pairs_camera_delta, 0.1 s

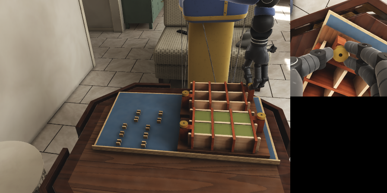R 454 -58 1114, 8 82 56, 23 53 -81, 18, tips 0 -20 176, 15 19 178, -15 21 177. Camera 1493, -8 -82 -57

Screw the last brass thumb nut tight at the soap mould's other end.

position x=+1 y=+1 z=+1 rotation rx=+0.9 ry=+8.6 rz=+5.9 grip=-3 thumb thumb_x=+0 thumb_y=+1 thumb_z=+0 index index_x=+0 index_y=-1 index_z=+0 middle middle_x=+0 middle_y=-1 middle_z=+0
